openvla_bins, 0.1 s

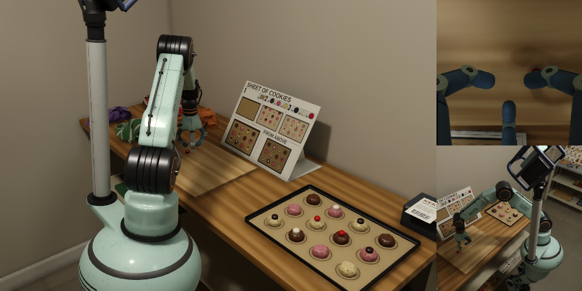R -107 9 1660, 2 90 43, -14 -42 90, 38, tips 0 -27 132, 24 13 132, -24 13 132. Base. Camera 797, -2 -90 -44

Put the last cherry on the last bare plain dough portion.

123 129 137 128 128 128 69 128 128 128 128 128 128 128 128 128 128 128 128
